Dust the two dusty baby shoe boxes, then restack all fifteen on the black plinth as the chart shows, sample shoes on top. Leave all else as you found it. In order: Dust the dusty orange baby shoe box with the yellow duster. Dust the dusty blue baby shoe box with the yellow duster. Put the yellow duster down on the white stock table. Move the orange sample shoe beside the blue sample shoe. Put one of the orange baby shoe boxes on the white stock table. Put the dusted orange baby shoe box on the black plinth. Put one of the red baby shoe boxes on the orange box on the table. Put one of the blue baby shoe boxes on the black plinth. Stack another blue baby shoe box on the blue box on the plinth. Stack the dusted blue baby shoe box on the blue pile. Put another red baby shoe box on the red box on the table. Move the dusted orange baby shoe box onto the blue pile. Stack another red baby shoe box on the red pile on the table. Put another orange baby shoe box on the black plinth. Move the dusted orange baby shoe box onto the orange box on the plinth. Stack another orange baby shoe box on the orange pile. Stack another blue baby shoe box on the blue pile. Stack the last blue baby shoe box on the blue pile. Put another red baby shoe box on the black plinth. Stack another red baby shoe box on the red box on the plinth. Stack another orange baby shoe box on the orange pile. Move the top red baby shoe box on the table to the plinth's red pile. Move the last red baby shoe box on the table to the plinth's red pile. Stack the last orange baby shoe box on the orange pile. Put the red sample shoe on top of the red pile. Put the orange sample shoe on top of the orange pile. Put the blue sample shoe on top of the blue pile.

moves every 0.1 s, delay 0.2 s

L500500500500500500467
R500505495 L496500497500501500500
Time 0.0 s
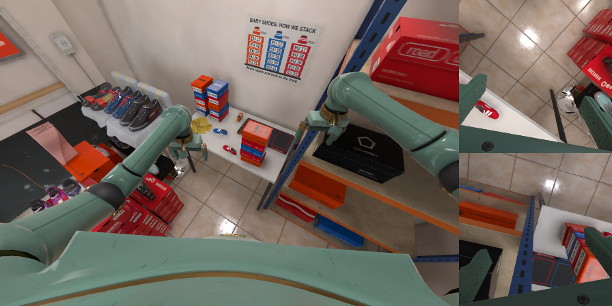C554 R578613340501600500400501506110e613564278 L458636339499600500400499506110e419597281 E504554

R500513487 L490501493500503500500
R500524476 L484503487500505500500
R500535467 L479504483500506500500
R500542461 L474504481500507500500
R500544459 L470505479500508500500
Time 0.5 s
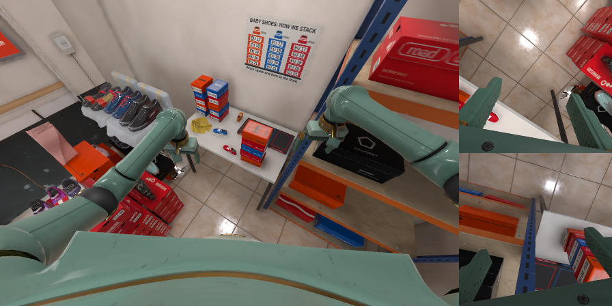C554 R578623331501600500400501506110e617568271 L452637334499600500401499512077e412598277 E504554

R500545459 L468507477500509500500e474502472
R500545459 L467507476500509500500e475501470
R500545458 L467507476500509500500e475499470
R500545458500501501500 L466506476500510500500e475496470
R500545458 L466507476499510500500e476494469
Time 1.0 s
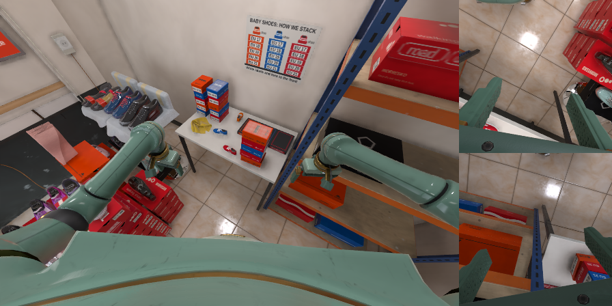C554 R578649308501600500400501506110e622576255 L434640321499600501405499530077e398599262 E504554

R500545459 L466507476499509500500e478492469
R500545459 L467507477500509500500
R500544459 L467506476500509500500
R500544459 L466506476500509500500
R500545459 L466507476500510500500e485488468
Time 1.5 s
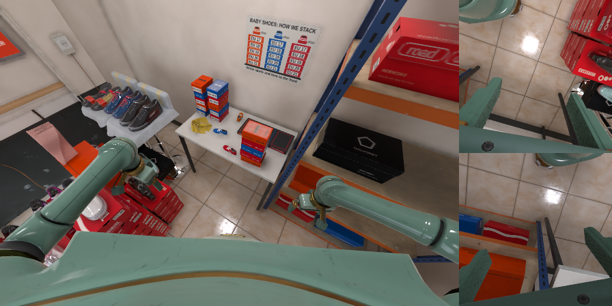C554 R578671288500600500400500507110e622582242 L417643310500600500411500545077e386594245 E504554

R500545459 L467507476500510501500e488488468
R500545459 L467507476500509501500e489487469
R500545459 L466506476500509500500e491486469
R500544459 L466506476500509500500e494487470
R500544458 L466507475500510501500e497489471
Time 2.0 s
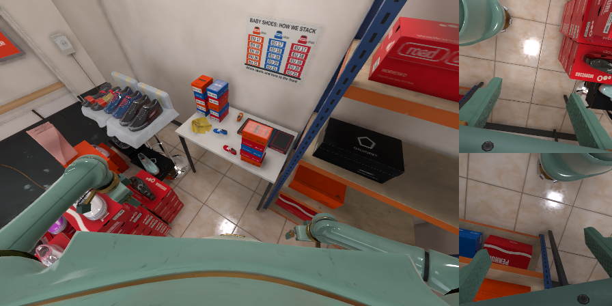C554 R578695266500600500400500506110e617590233 L400647297500600500420500560077e379587228 E504554

R500545459 L466507475500510501500e499491473
R500544459 L467506476500509500500e501492475
R500544459 L467506476500509500500e502492477
R500544460 L469507477500509501500e503493480
R500544460500501500500 L471506479500508501500e504495483
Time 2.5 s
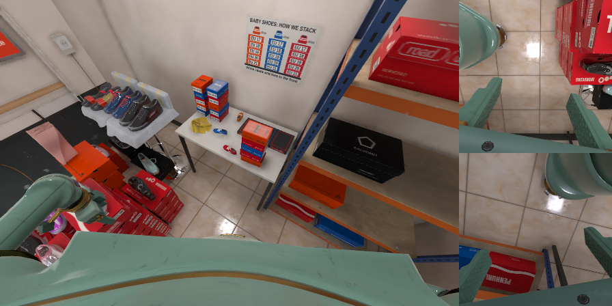C554 R578719244500600500400500506110e605601225 L382650284501600500432500573077e379582213 E504554

R500538464 L475505483500507501500e504496487
R501530472 L479504485499506501500e503497491
R501519483 L486502490499504500500
R501508493 L494501496
R502501498500500499500
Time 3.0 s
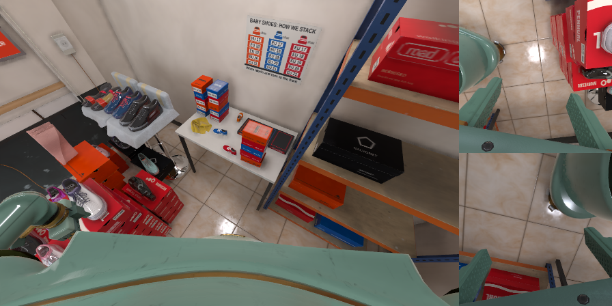C554 R577738227499600500400499507110e584611223 L370653276500600500442500581077e381580206 E504554

L501500500500500501500
hold
hold
R500500501
E510499
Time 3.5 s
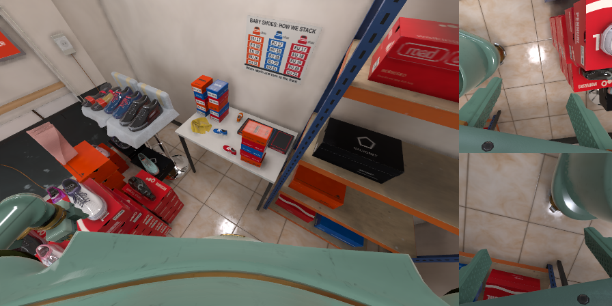C554 R578738227500600500400500507110e584611223 L369653276500600500442500581077e381580206 E504554

E536497
E569493
E599490
E614489
E609490
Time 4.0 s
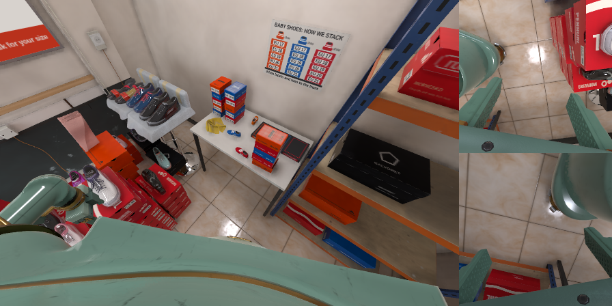C553 R574739204500600500406500535110e578612198 L388654311500600500468500595077e379581241 E520552

E585492
hold
hold
hold
hold
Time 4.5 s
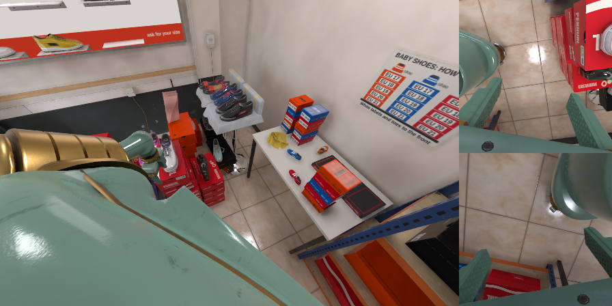C551 R560740179500600500424500565110e562613173 L423654343500600500502500600077e390581281 E540550

hold
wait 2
B501501499
B503503495
B507507489
B511512482
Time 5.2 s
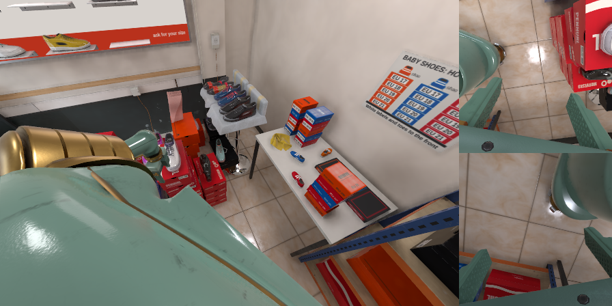C551 R560740179500600500425500566110e562613172 L424654344500600500503500600077e390581282 E541550

B515516475
B520520469
B524524463
B527527458
B531530452
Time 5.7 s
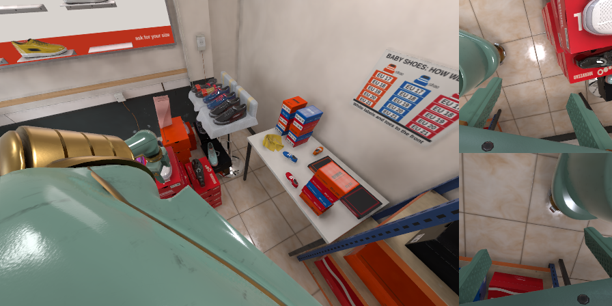C551 R560740179500600500425500566110e562613173 L424654344500600500503500600077e391581283 E541550

B535534447
B537536444
B539538440
B542540436
B543541434
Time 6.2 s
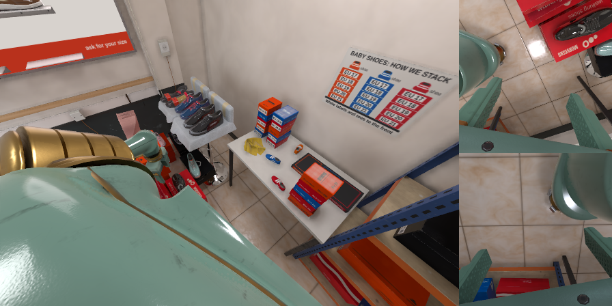C551 R560740179500600500425500566110e564613171 L424654344500600500503500600077e390581277 E541550

B544542433
B546543431
B545543432
B544542433
B544542434
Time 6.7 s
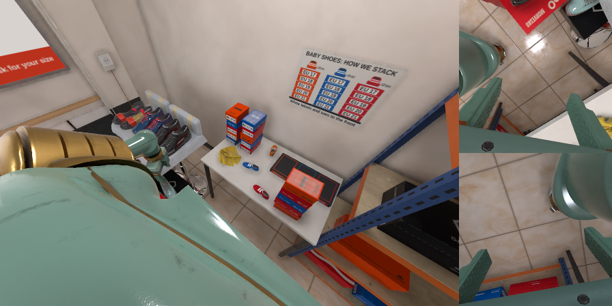C551 R560740179500600500425500566110e562613172 L424654344500600500503500600077e391581282 E541550

B543541435
B541539437
B539537441
B537536444
B533532449
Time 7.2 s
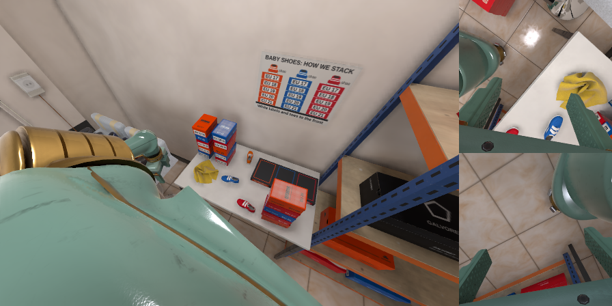C551 R560740179500600500425500566110e563613170 L424654344500600500503500600077e390581277 E541550

R500500499 B530529453
B526526459
B523524464
B519519471
B514515478
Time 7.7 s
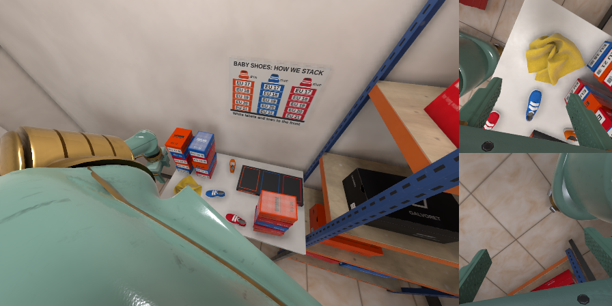C551 R560740179500600500425500566110e562613172 L424654344500600500503500600077e391581282 E541550

B510511484
B506506491
hold
hold
hold
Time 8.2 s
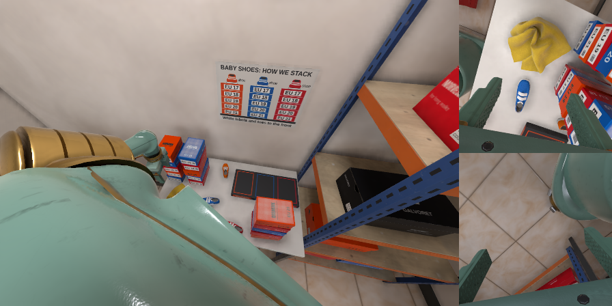C551 R560740179500600500425500566110e562613172 L424654344500600500503500600077e391581282 E541550

hold
hold
hold
R500503500e499503499 L500502500e497497503
R500508500e497509498 L500508499e493495508
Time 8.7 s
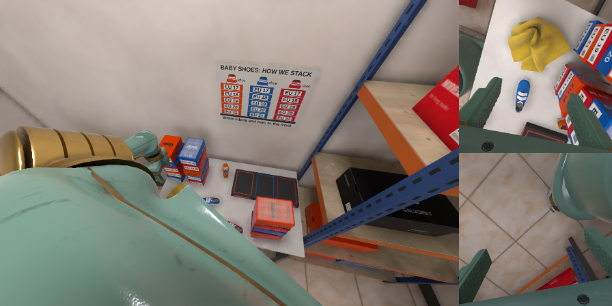C551 R560740179500600500425500566110e562613172 L424654344500600500503500600077e391581282 E541550

R499515500e495515497 L500515500e492498511
R500521499e494521501 L500521500e493503511
R500527499e492526512 L500526500e496508511
R500526500e493525511 L500525500e497511509
R500522500e496522503 L500522500e498512507
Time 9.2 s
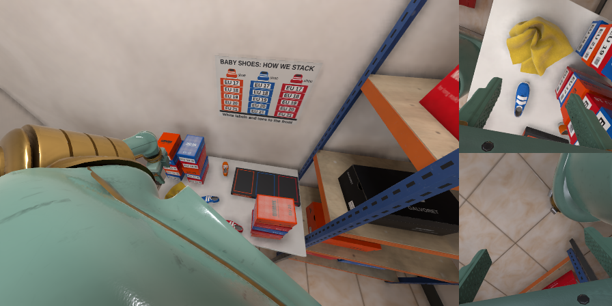C551 R560741178500600500425500566110e559614174 L424656344500600500503500600077e387574287 E541550

R500520499e498520499 L500520500e498512506
R500521500e499521500 L500520499e498513505
R500521500e499521498 L500520500e498513505
R500521500e499522499 L500521500e499514505
R500521500e498521501 L500521500e499514505
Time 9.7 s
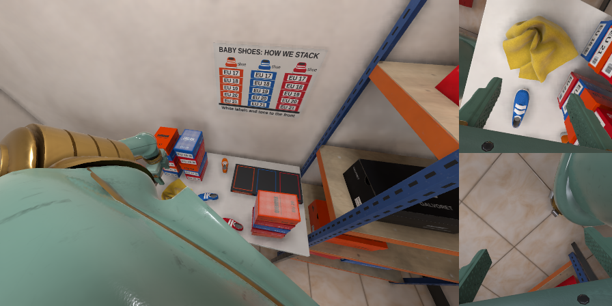C551 R558741177500600500425500566110e557613173 L423656343500600500503500600077e385568289 E541550

R500521501e498521500 L500520500e499513505
R501520500e498521498 L499519500e499513506
R501519500e499520496 L500519500e499512506
R500515500e498517486 L500515500e499510505
R500509500e497511484 L500508500e498505504
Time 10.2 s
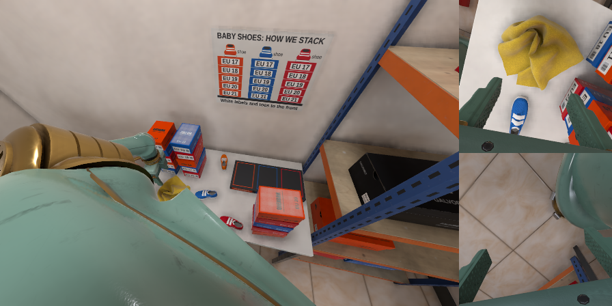C551 R558741176500600500425500566110e555614172 L422656342500600500503500600077e384565291 E541550

R501503500e498504492 Le499500503
Re499500500
hold
hold
hold
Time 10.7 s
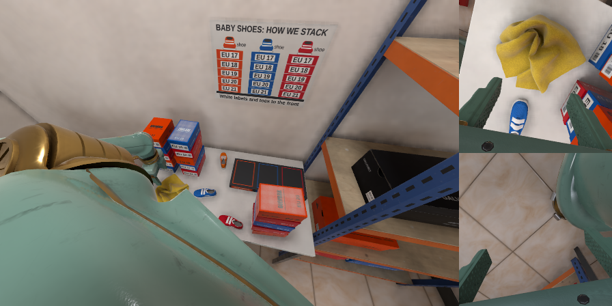C551 R558739176500600500425500566110e554613167 L421654341500600500503500600077e383562292 E541550

L501513501e505517496
L503528503e510528497
L505542504e516534502
L505549505e520536504
L505553505
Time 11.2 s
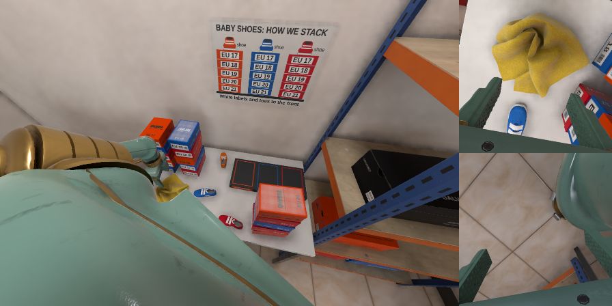C551 R557739176500600500425500566110e554613167 L422665342500600500503500600077e387572292 E541550

L505553504
L504545502
L502536500
L501525499
L501516499
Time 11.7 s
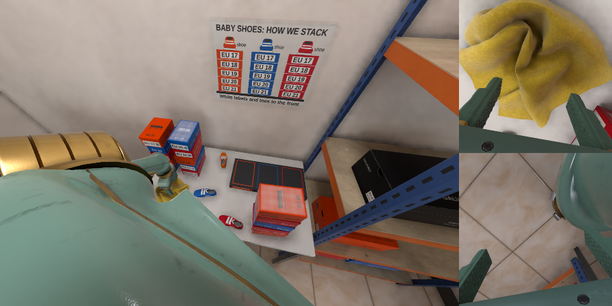C551 R557739176500600500425500566110e554613167 L424690344500600499503501600077e400590293 E541550

L500509500
L499506500
hold
hold
hold
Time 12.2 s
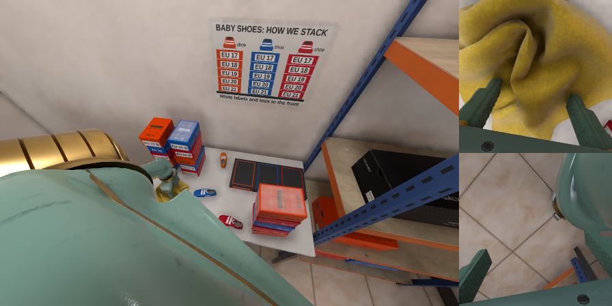C551 R557739176500600500425500566110e554613167 L424695344500600500503500600077e404593293 E541550

L500500500500500500460
L500500500500500500460
L500500500500500500460
L500500500500500500490
L500500500500500500490
L500500500500500500490
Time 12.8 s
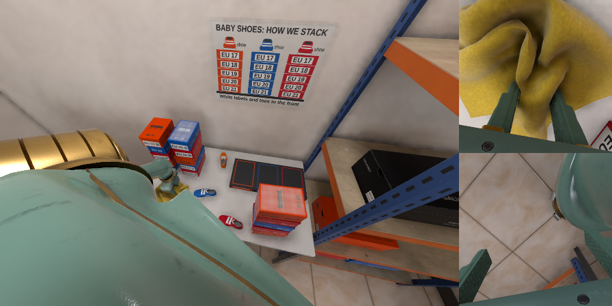C551 R557739176500600500425500566110e554613167 L424695344500600500503500600035e404593293 E541550

L500499500500500500490
L500499500500500500490
L500500500500500500492
L500500500500500500492
hold
